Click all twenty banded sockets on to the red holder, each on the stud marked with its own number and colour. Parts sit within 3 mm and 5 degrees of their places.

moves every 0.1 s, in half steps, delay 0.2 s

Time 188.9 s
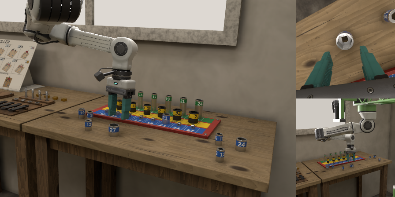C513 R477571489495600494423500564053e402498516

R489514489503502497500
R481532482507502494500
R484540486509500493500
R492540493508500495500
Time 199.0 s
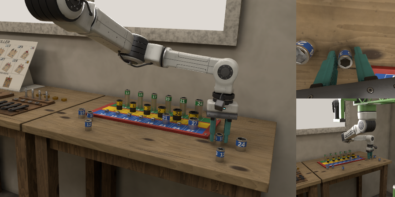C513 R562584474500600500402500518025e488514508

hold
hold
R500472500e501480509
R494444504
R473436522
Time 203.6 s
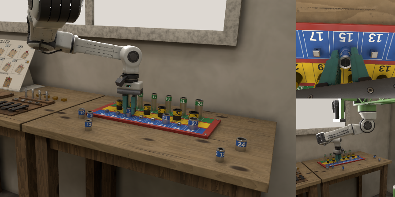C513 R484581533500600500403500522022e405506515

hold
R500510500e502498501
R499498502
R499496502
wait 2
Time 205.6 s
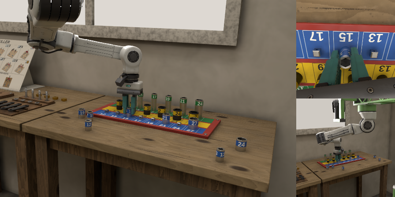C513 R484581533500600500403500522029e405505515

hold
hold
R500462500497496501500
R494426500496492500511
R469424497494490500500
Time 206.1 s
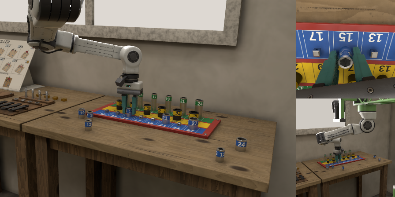C513 R484578533500600499402500521029e405504515

R437446491491488501500e444468479
R414478489491486501500e429484463
R404504490491484501500e423500450
R402518487489486500500e429508446
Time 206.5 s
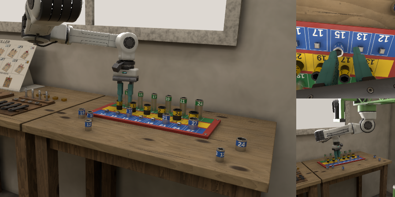C513 R472566532500600494401500513036e394498511

R408520489491488501500e436502448
R420516492493488502500e449506453
R437512491493490502500e461504462
R463506495
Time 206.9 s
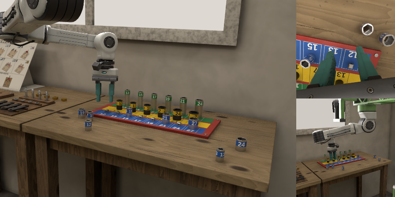C513 R453570529500599488400500503040e380500500

R487502500
hold
hold
R494506476508500501500
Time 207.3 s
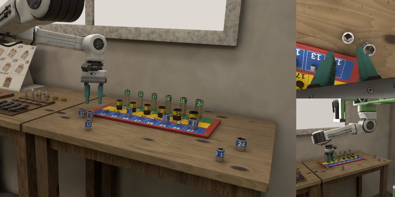C513 R448571529500599486400500501040e377500497

R486514458515500501500
R487532465517500500500
R495550485517500500500
R500552496511500500500
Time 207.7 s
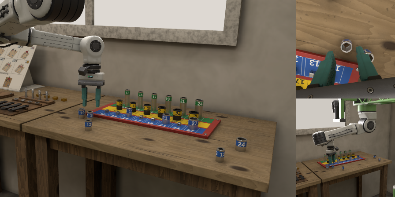C513 R446576523500600496400500501040e373501492

R501540498504500500500
R500522500
hold
hold
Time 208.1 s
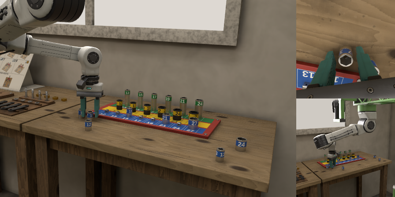C513 R446584523500600499400500500040e373506489

R498500499502500501460
hold
R500498500
Re500492504
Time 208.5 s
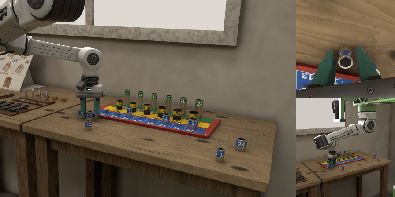C513 R446584522500600500400500500037e372506489

hold
hold
hold
hold
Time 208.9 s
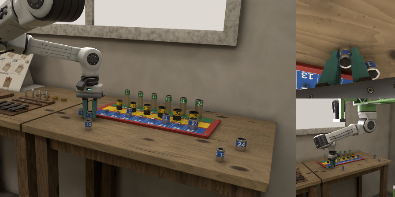C513 R446583523500600500400500500023e373505490

R513476500500506500500
R527456502500514500500
R556454504500526500500
R578464508500534500500
R591468508498538499500e568484570
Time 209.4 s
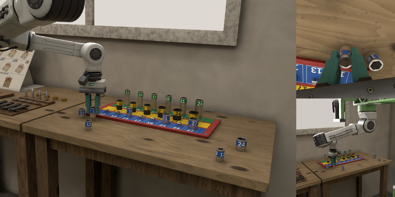C513 R455576523500600500401500514023e376502495

R591470508500538500500e573482568
R593468509500538500500e577484563
R593470509500538500500e581486558
R593470507501538498500e583482552
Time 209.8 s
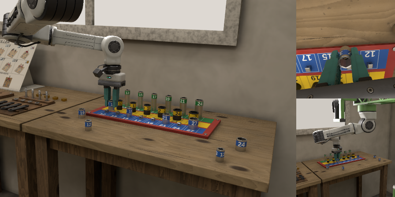C513 R472570525499600500408499538023e392499509

R592474506501536498500
R581496507500536500500
R566524505500534500500
R539544504501528498500
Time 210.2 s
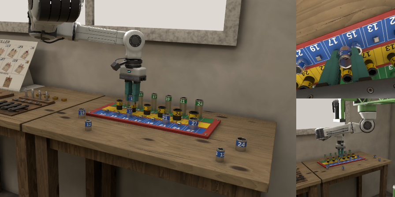C513 R491566526499600500422500562023e409497519

R515548501501520498500
R503532499
R500510500
hold
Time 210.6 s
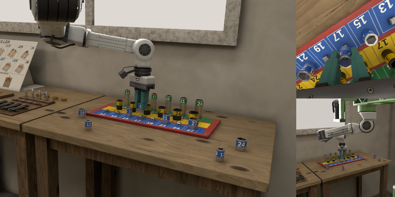C513 R496575527500600500432500573023e415502520

hold
R500502500
R502506501
R502512501
R500514500
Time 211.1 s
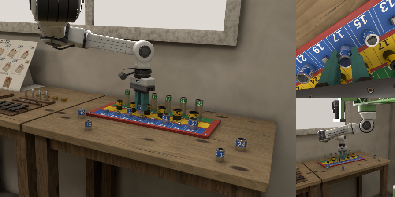C513 R496576527500600500432500573023e415502520

R500514500
R500514500e504498501
R500514500502502501500e504500501
R500516500
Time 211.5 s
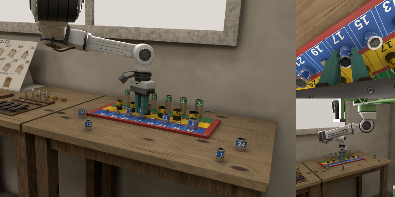C513 R496578527500600500432500573023e416503520

R500516500500500500500
R499516502
R499520502
R499522502
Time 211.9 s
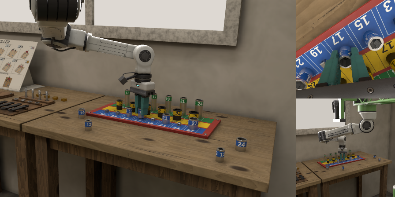C513 R496579527500600500432500574023e416504520

R500524500
R500526500
R500528500
R500530500
hold
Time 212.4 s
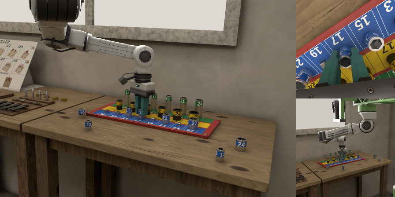C513 R496580527500600500432500574023e416504520

hold
R499510502
R499498502
R499496502
hold
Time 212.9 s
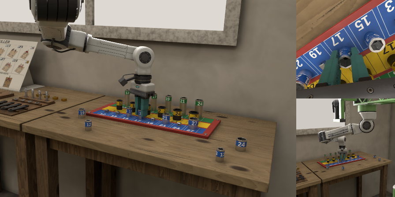C513 R496580527500600500432500574023e416505520

hold
R500498500
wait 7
R500500500500500500510
R500500500500500500507
hold
hold
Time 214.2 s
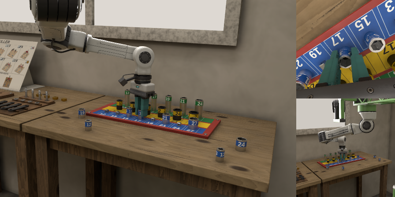C513 R496580527500600500432500574023e416505520

hold
hold
hold
hold
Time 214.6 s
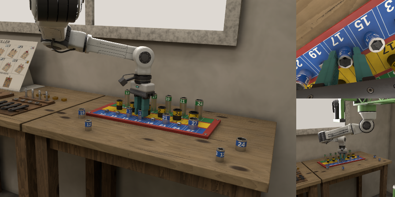C513 R496580527500600500432500574030e416505520

R495466496497500503500
R486438491493498506509
R463442473492498510500
R440466454489498511500e462476492
R427484445489498513500e450484486
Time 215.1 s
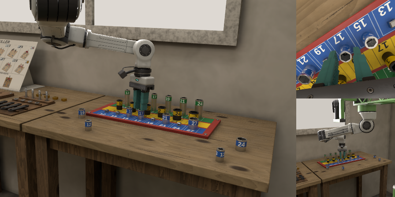C513 R493571524496600496432500573030e413500520

R420496440487498512500e446490480
R421502438487498512500
R420504440487498512500
R425504442489498513500
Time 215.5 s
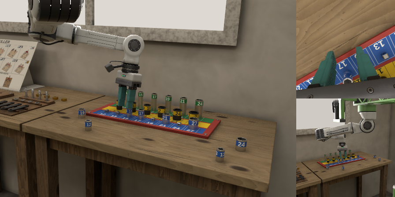C513 R476570512487598488431500572039e402498516

R430502446489498513500
R440500454489498511500
R452500463493500508500
R474500479496500505500
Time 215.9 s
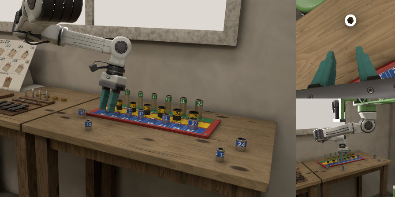C513 R460570500479595479429500571039e392498510

R491500495
hold
hold
hold
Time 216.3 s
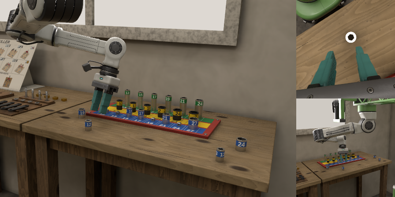C513 R458570498477595478429500571039e390498509

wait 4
R485496494507500492500
R470494489517500483500e436480455
R463510486521500478500
R466532487520500480500
